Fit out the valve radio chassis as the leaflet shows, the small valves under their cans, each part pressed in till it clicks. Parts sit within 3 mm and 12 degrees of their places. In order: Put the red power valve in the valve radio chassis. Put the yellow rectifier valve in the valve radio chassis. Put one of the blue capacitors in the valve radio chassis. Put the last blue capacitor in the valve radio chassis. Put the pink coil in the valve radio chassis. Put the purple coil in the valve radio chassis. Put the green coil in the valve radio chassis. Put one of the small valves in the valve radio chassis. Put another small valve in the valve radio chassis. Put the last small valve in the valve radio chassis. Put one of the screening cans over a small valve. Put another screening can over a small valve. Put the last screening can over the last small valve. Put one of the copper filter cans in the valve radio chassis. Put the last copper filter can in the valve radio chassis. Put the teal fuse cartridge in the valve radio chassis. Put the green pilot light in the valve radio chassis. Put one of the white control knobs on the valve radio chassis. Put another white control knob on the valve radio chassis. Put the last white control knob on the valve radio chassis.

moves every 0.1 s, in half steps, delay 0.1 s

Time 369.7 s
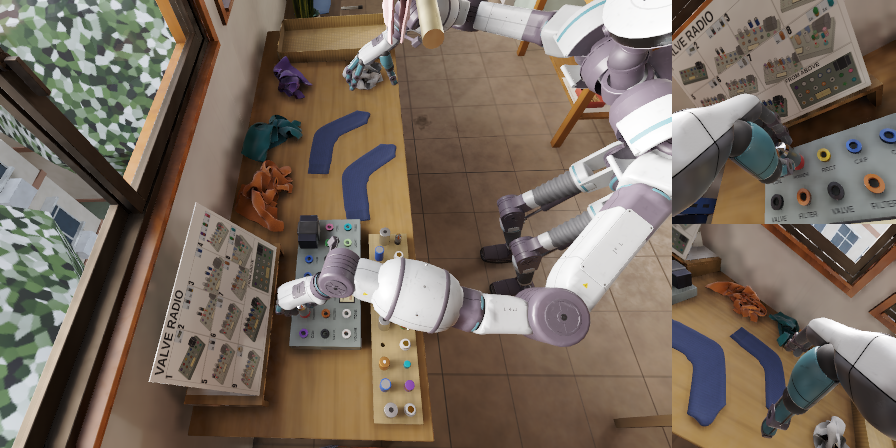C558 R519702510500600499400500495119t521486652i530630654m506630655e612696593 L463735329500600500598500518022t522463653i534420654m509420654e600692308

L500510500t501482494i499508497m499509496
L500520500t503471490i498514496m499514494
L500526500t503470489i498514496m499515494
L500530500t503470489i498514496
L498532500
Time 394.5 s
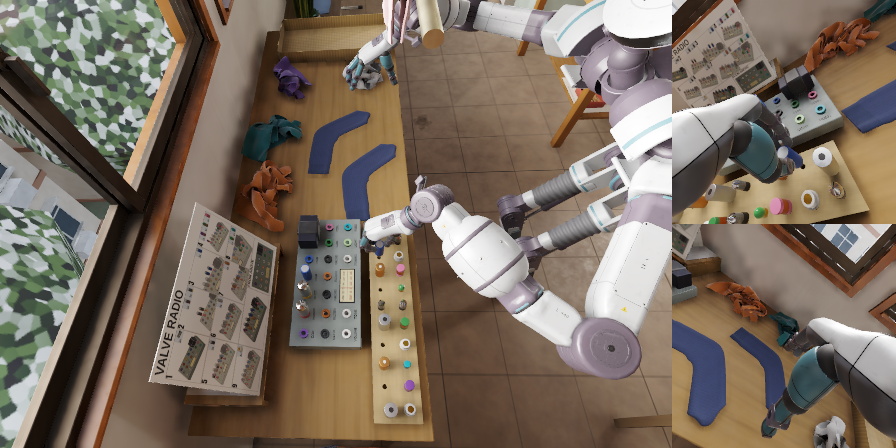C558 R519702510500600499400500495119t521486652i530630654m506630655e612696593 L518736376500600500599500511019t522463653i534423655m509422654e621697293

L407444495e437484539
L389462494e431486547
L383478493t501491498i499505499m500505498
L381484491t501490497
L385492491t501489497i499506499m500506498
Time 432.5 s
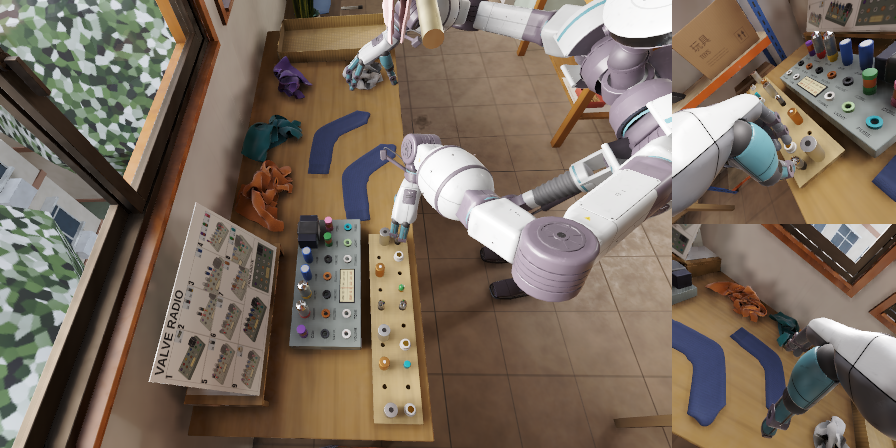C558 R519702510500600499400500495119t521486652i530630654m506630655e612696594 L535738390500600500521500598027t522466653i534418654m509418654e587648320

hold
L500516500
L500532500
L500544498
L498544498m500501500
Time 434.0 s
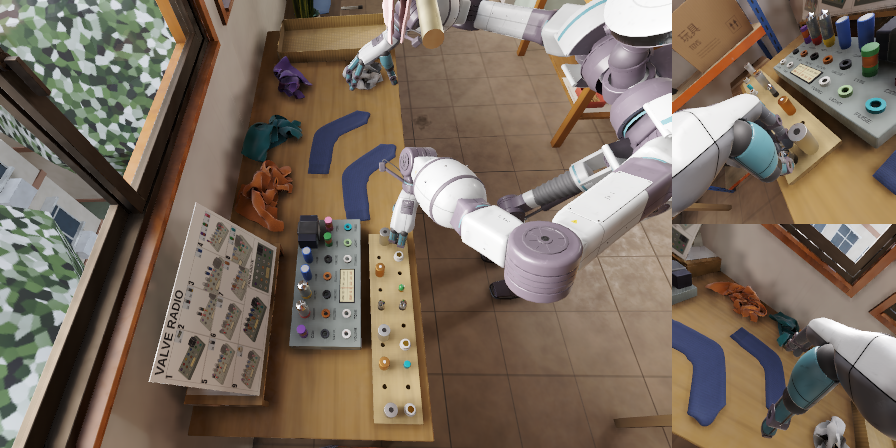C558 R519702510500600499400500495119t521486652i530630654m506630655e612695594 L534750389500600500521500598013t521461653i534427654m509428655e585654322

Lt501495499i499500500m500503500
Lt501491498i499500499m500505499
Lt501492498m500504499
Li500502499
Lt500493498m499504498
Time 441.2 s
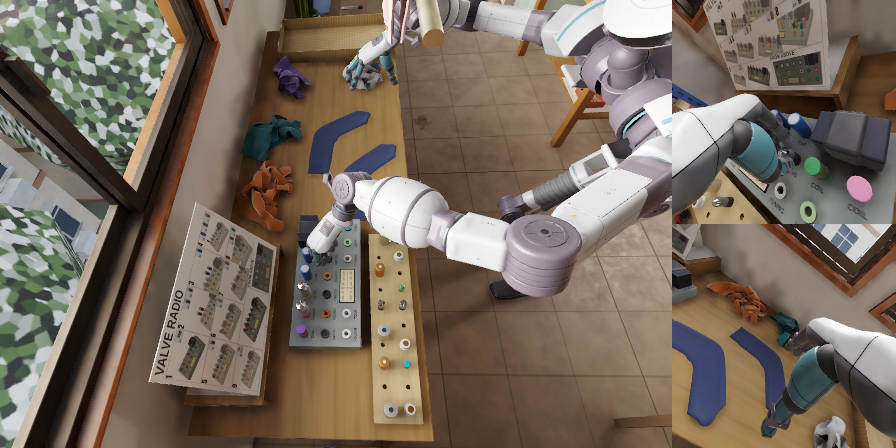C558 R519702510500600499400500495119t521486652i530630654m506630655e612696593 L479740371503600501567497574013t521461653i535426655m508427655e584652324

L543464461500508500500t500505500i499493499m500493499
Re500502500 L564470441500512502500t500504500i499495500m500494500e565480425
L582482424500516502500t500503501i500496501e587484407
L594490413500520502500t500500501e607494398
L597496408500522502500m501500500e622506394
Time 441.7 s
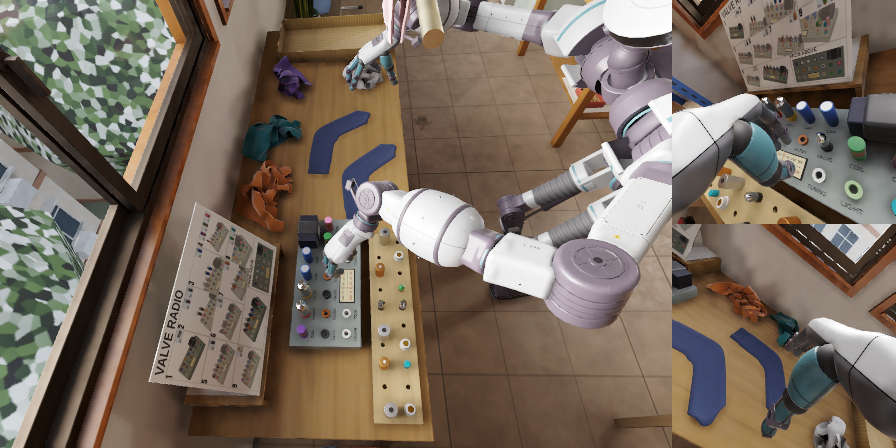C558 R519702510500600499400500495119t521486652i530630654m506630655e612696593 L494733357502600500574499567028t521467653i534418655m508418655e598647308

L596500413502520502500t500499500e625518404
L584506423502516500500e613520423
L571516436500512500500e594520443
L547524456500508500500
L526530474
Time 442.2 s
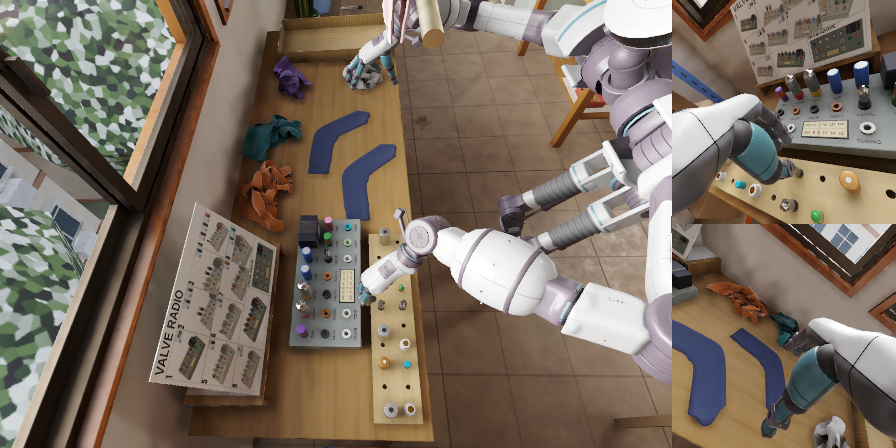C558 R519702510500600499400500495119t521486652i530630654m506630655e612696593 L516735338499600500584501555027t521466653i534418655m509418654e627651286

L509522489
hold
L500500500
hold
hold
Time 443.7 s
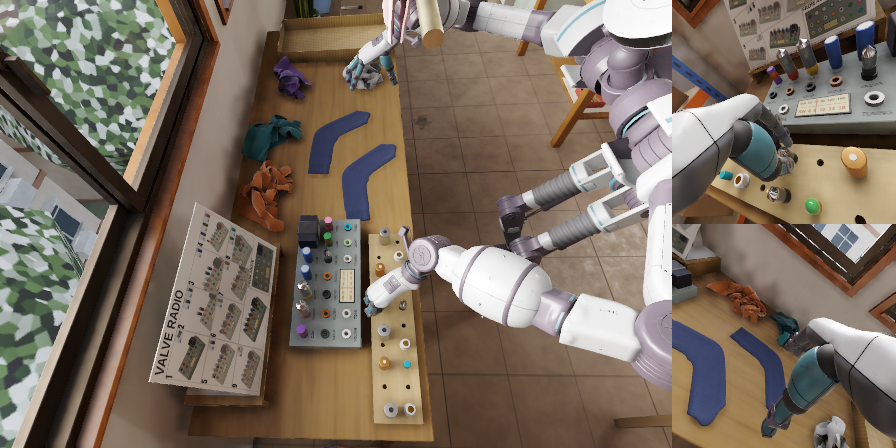C558 R519702510500600499400500495119t521486652i530630654m506630655e612696593 L519751336500600500584500554015t521460653i534425655m509424655e629656285

Lt500500499i500506500m500501500
Lt500497499i500502499m500502499
Lt501492497i499503498m499503498
Lt501489497m499504498
hold
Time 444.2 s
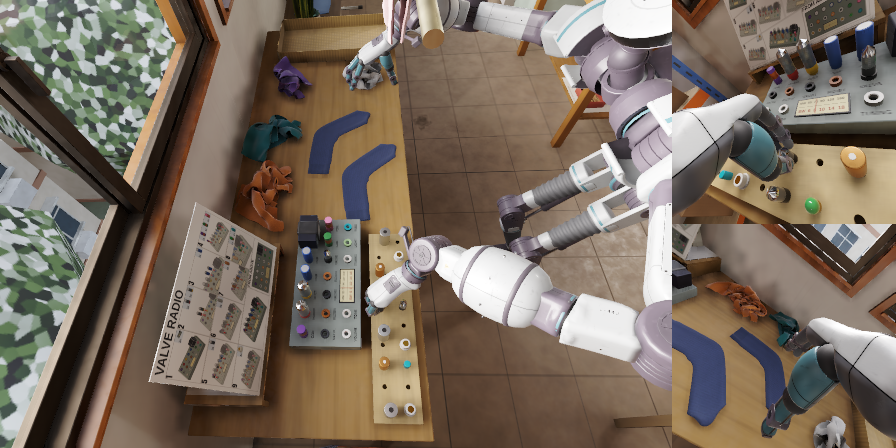C558 R519702510500600499400500495119t521486652i530630654m506630655e612696593 L519751336500600500584500554011t522459653i534428655m509426654e629657285

L500496500t501492498i499504499
L500482500
L500464500
L498444500
L492430501e504474502
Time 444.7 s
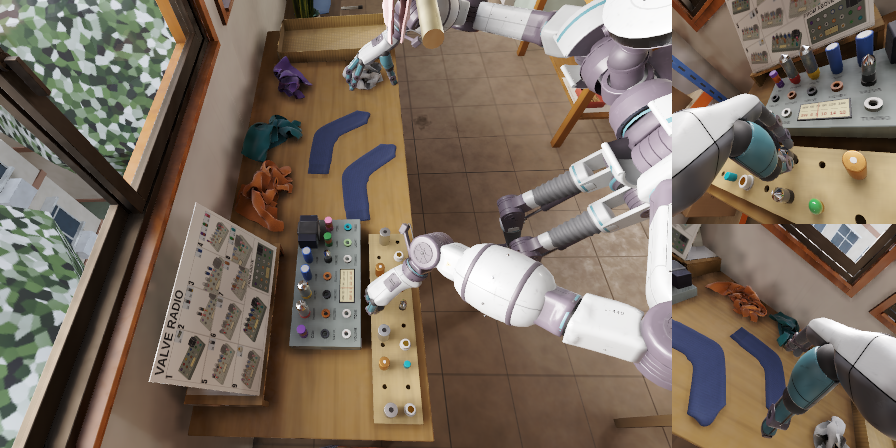C558 R519702510500600499400500495119t521486652i530630654m506630655e612696593 L519746336500600500584500554010t522458653i534427655m509426654e630656284

L466420507500494500500
L439422513500488498500
L411440519500480498500t500491498e421466548
L395460520500474500500e401470566
L391478522498470500500t500490497i499505498m500504498e395476576
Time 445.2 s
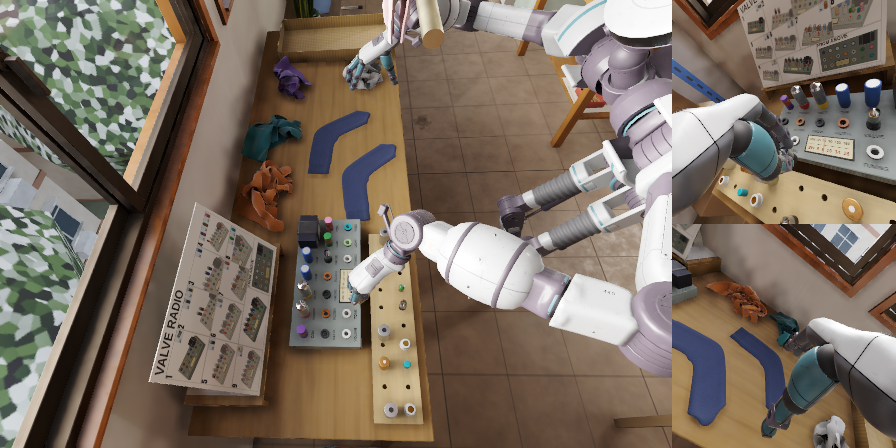C558 R519702510500600499400500495119t521486652i530630654m506630655e612696593 L504728338500600501578499563010t522458653i534427655m509426654e622648289

L395488522498472500500t500489497i499506498m500505498e398492580
L409500519498476500500e415500573
L427510514498482502500e432506561
L450520508t501490497e459508539
L472524504
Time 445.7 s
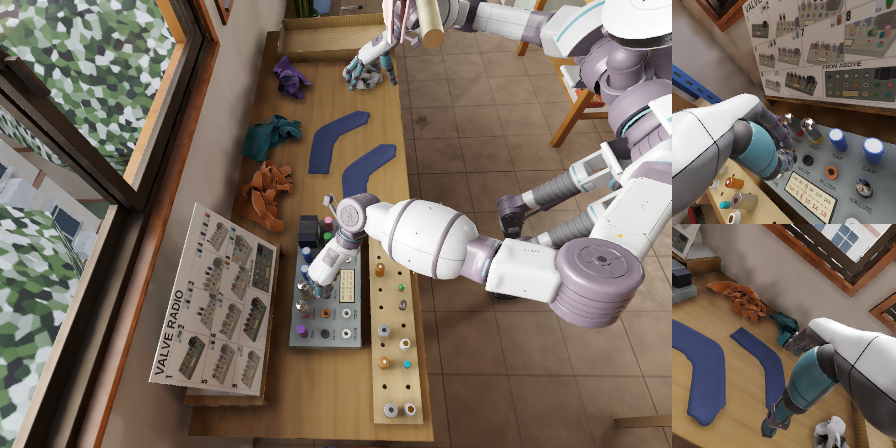C558 R519703510500600499400500495119t521486652i530630654m506630655e611697593 L481727343501600500563499578010t521457653i534428655m509426654e598646308

L490518501
L498508498
hold
hold
L500520500
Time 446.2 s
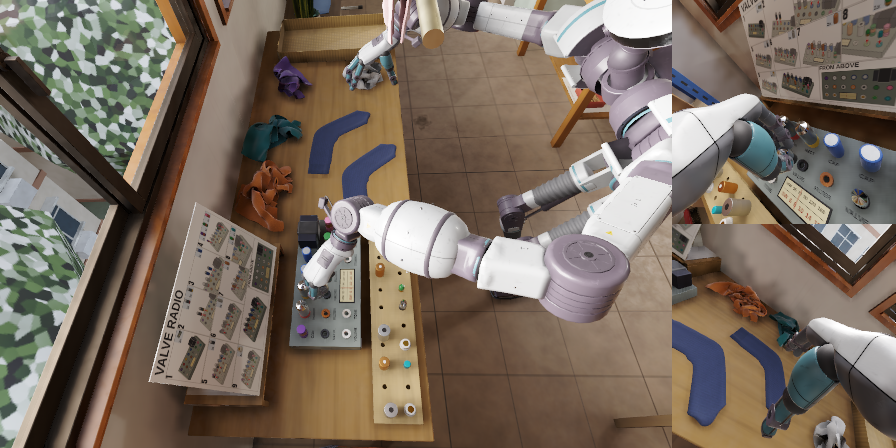C558 R519702510500600499400500495119t521486652i530630654m506630655e612696593 L478729343500600500563500578010t521457653i534428655m509426654e595647311

L500538500
L498544500
L498536500
L500528500
L500518500
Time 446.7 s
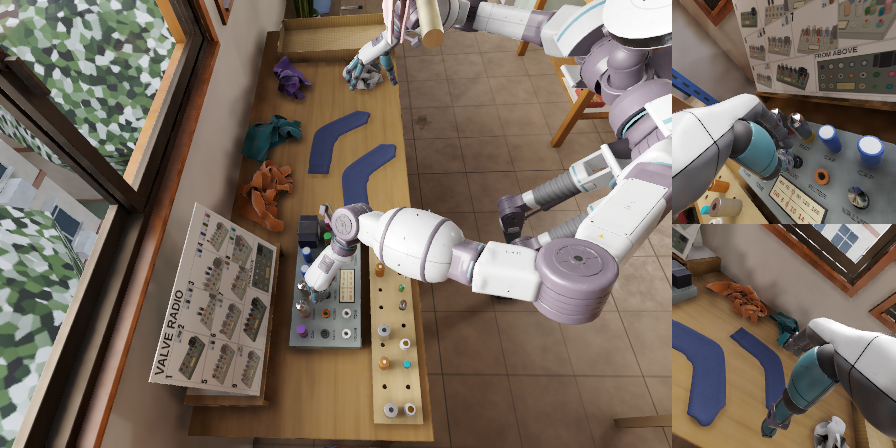C558 R519702510500600499400500495119t521486652i530630654m506630655e612696593 L478738343500600500563500578010t521457653i534428655m509426654e594651311

L500510500e496496504
L500510500e496496504
Le498498502
hold
hold
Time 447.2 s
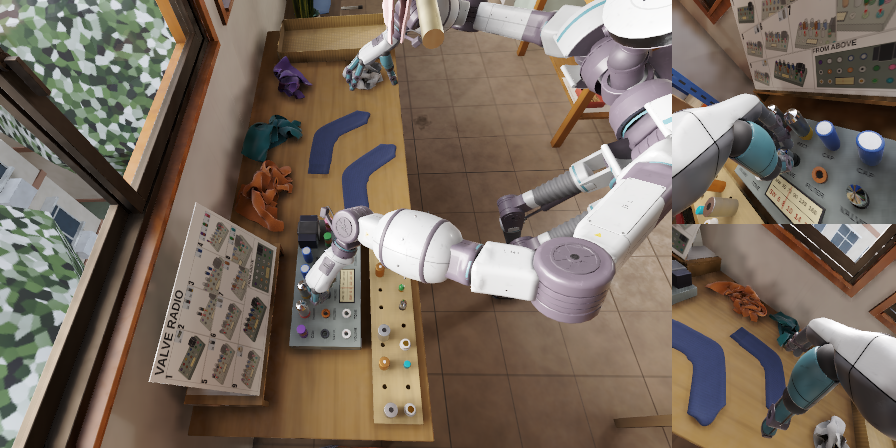C558 R519702510500600499400500495119t521486652i530630654m506630655e612696593 L478741343500600500563500578010t521457653i534428655m509426654e593652312

hold
L500510500t501487496i498507497m500507497
L500520500t502477492i497512496m499512495
L500526500t503470488i497515494m499514493
L500532498m499514494
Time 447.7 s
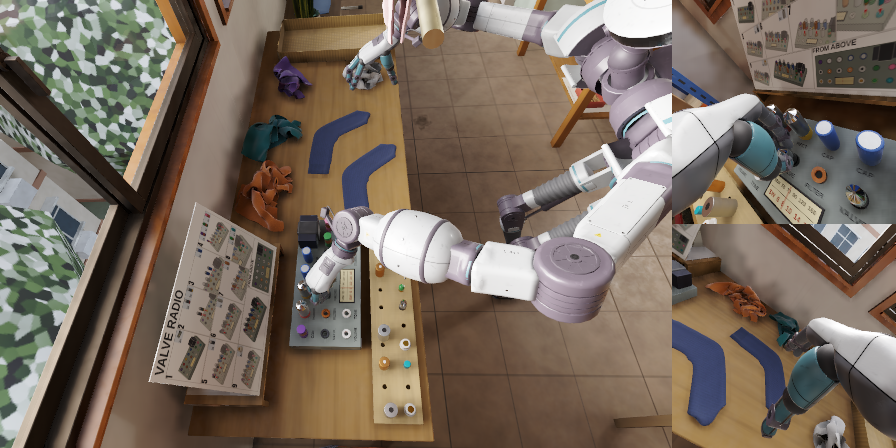C558 R519702511500600499400500495119t521486652i530630654m506630655e612696593 L478741343499600500563501578008t521457653i533428654m508427654e593652312

L500532498t504470488
hold
L500522498
L500512498
L500508498t504473489i498513495m500513494
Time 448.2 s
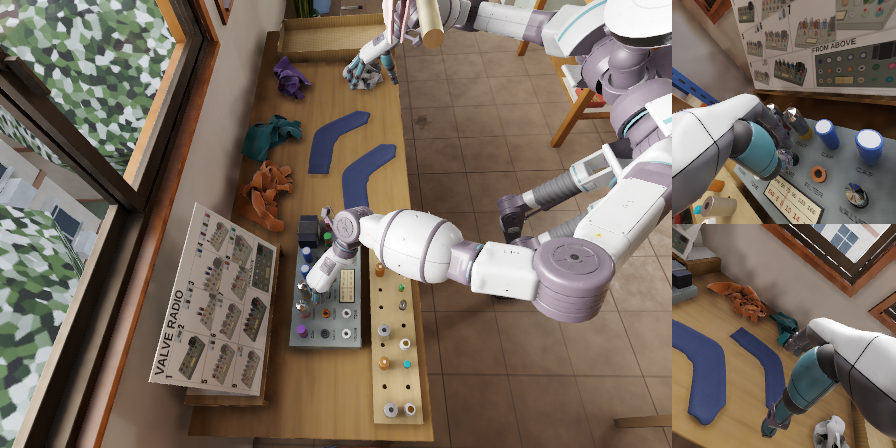C558 R520702511500600499400500495119t521486652i530630654m506630655e612696593 L478741344499600499563501578007t521456652i534429654m508426654e593653312

L498504498t504475491i498512496m500512495
Lt503476491i498511496
L498504498t503477492m499511495
Lt502479492i497510496
Lt502480493i497509497m499510496
Lt502481494m500509497
L500500498
L500498498t503480493m500509496
hold
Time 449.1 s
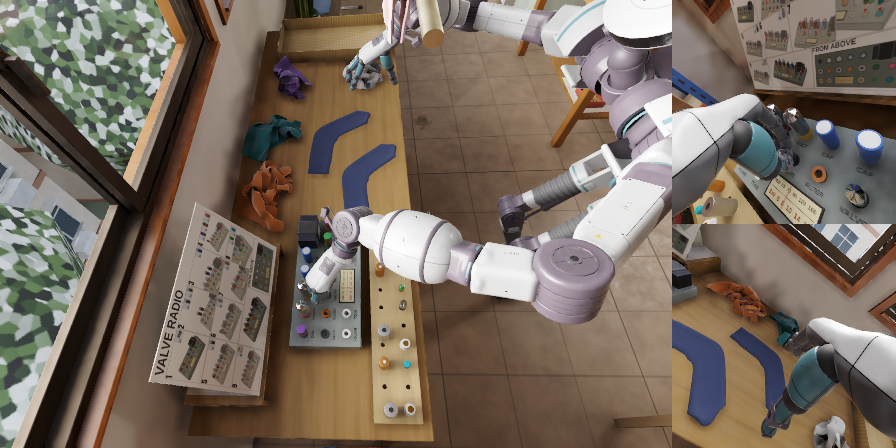C558 R519702510500600499400500495119t521486652i530630654m506630655e612696593 L478741343500600500563500578008t521457653i533429654m508427654e593653312

Lt502482494i499509497m500508496
Li499508497m500508497
Lt502483494
Lt501487496i498506498m500506498
L498500498t500496499i499502499m500502499
L500504498t500501500i500499500m500499500
L500504500
Li500499500m500499500
Lt500500499i500499500m500499500
L500498500t500502500i500497500m500497500
L504482500t500506500i500492500m500493500
L512460497t500507500i499491500m500493500e509474491
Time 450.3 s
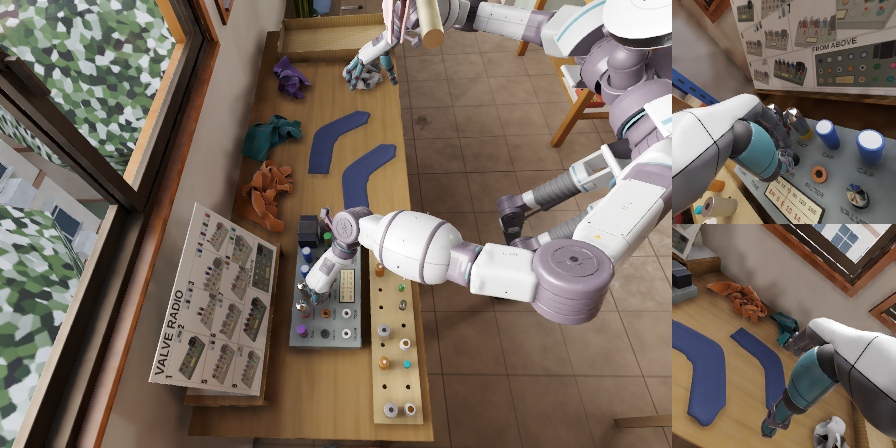C558 R519702510500600499400500495119t521486652i530630654m506630655e612696593 L478741343500600500563500578014t521460653i534426655m509424654e593653312

L534450495t500504500i500495500m500497500
L560450491i500499500
L589468487502498498500t500501500i500499500m501500500
L609482482i500499500m500499500e575490436
L621498481e585494433
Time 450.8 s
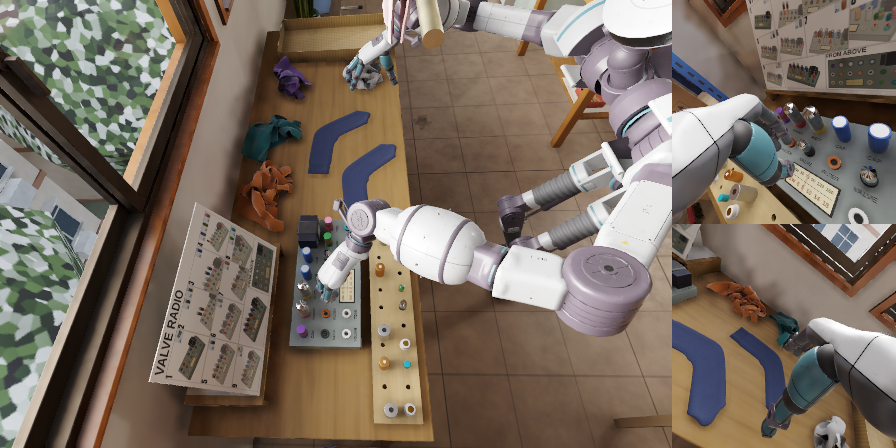C558 R519702511500600499400500495119t521486652i530630654m506630655e612696593 L490731342499600500563501578026t521465653i534419655m509419654e603648303

L623504483e586504437
L621512483e584510444
L615514483e582512450
L601522486e569518461
L579526488500498498500
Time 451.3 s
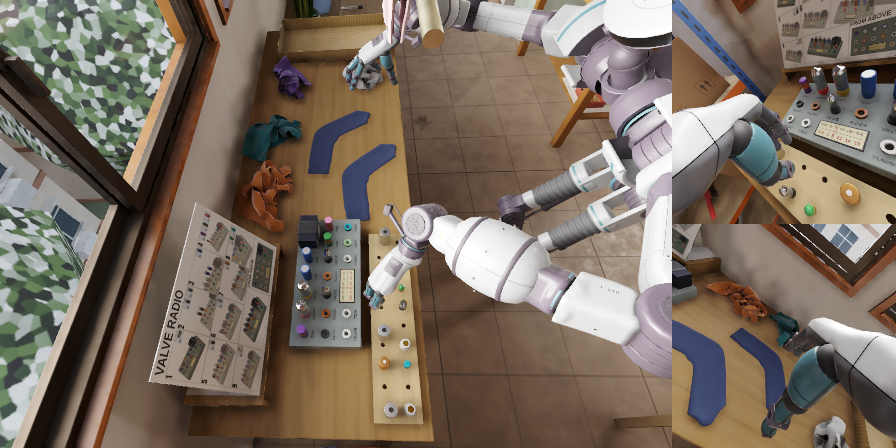C558 R519702510500600499400500495119t521486652i530630654m506630655e612696593 L521732337499600500562501578027t521466653i534418655m509418654e625649287

L552532492
L530534496
L512520499
hold
hold
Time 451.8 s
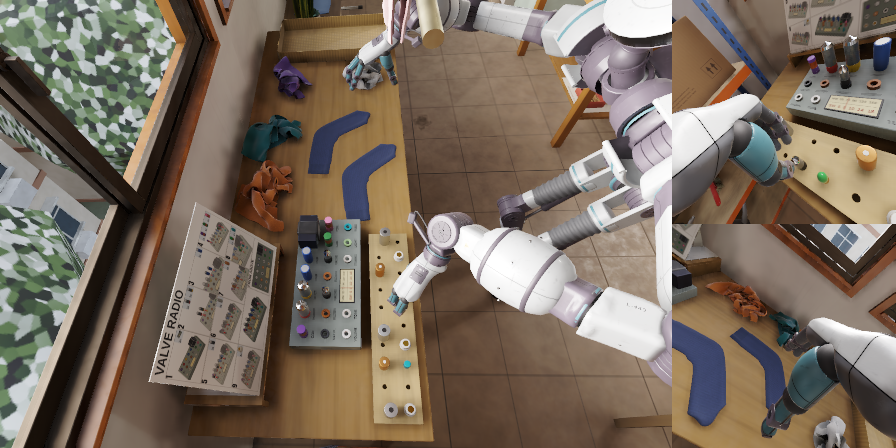C558 R519702510500600499400500495119t521486652i530630654m506630655e612696593 L534738336499600500562500579028t521466653i534418655m509418654e634653282

hold
L500514500
L500530500
L500544500
L498546500t500499500i500502500m500501500e488510503
L500542500t500496500i500505500m500505500e488506503
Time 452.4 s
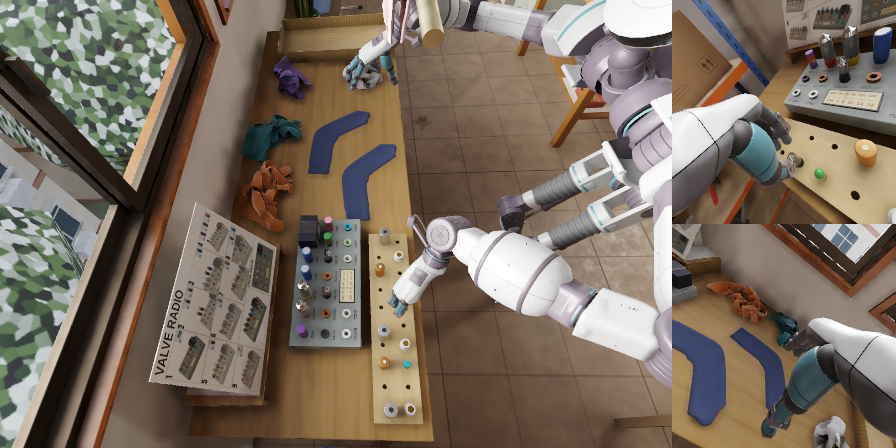C558 R519702510500600499400500495119t521486652i530630654m506630655e612696593 L534744336500600500562500579028t521466653i534418655m509418654e633655283

L500532498e492504503
L500518498i500505500m500505500
Lt500497500i500505500m500505500
Li500505500m500505500
Lt500497500i500505500m500505500
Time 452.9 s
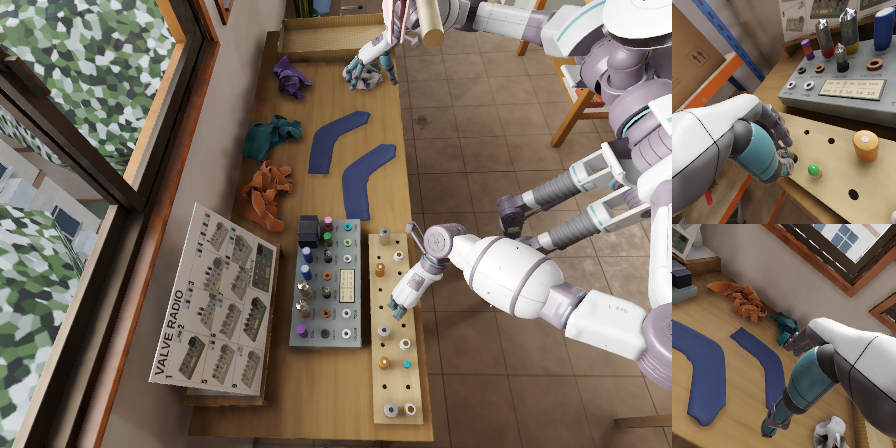C558 R519702510500600499400500495119t521486652i530630654m506630655e612696593 L534751336500600500562500579017t521462653i534424655m509424654e631656284

Lt500497500i500505500m500505500
Lt500501500i500506500m501500500
Lt500498499i499501499m500501499
Lt501493498i499502498m500502498
L500498500t501491498m500503499
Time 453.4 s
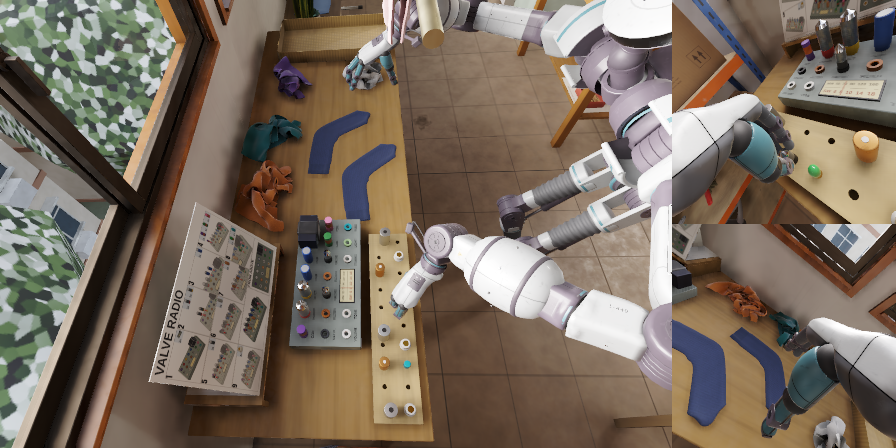C558 R519702510500600499400500495119t521486652i530630654m506630655e612696593 L534750335500600500562500579013t521462653i534430655m509428655e631656284

L500482500i499503499m500503499
L500462500
L498438500i499504499
L488422497e512474497
L459418485500504498500t501493498m499504498e498468504
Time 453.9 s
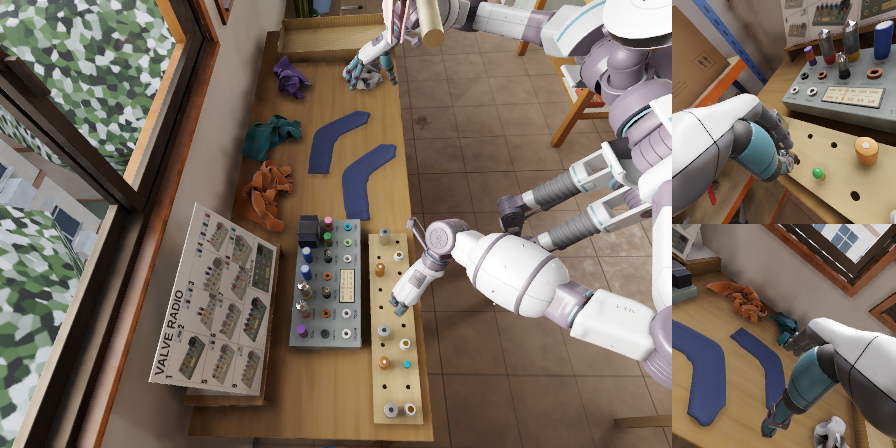C558 R519702510500600499400500495119t521486652i530630654m506630655e612696593 L534743335500600500562500579011t521460653i534428655m509428654e633655283

L428426473500508498500t501492498i499505498e483472511
L403446465500510500500m500505498e467480519
L389466460500512500500t501491498i499506498e458484523
L382482457500514500500t501490497m500505498e450490528
L382486457500514502500e446488532
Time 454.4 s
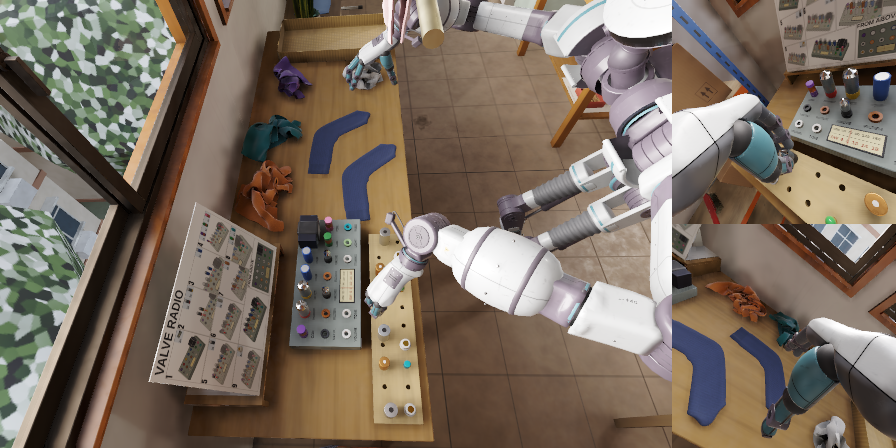C558 R519702510500600499400500495119t521486652i530630654m506630655e612696593 L515727328501600500567499574010t521460653i534429654m509429654e627648286

L384490457498514504500
L391494458498514504500
L405504465500510502500e450506534
L422512470500508504500e454506532
L446522480
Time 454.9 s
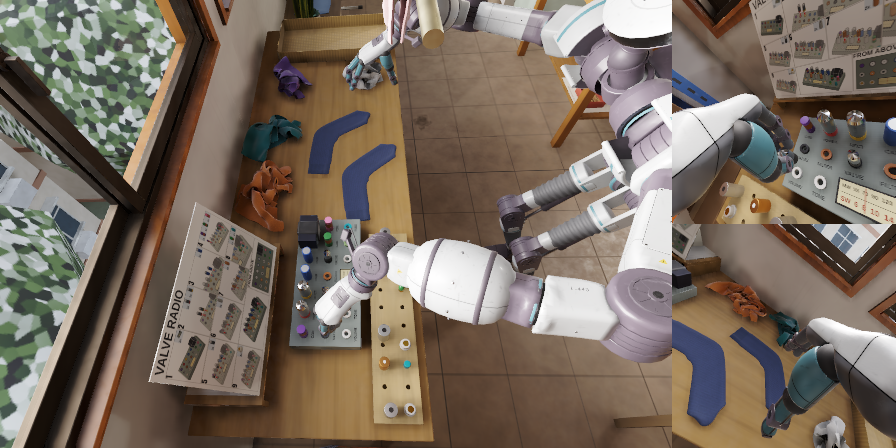C558 R519702510500600499400500495119t521486652i530630654m506630655e612696593 L486725318502600501575498566010t521459652i534429654m509428654e612647296

L469526488
L488520495498500502500
hold
hold
hold
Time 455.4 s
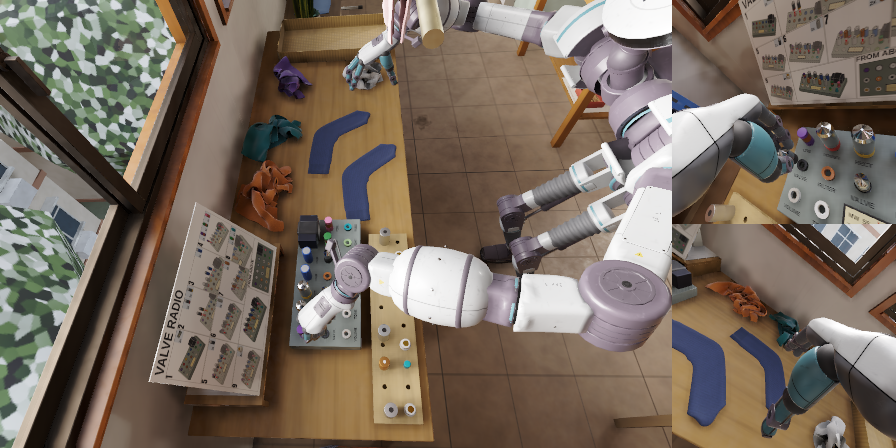C558 R519702510500600499400500495119t521486652i530630654m506630655e611696593 L478729315501600500577499564010t521459652i534429654m509428654e607650299

L500518500
L500536498
L500546498
L498540500
L500528500
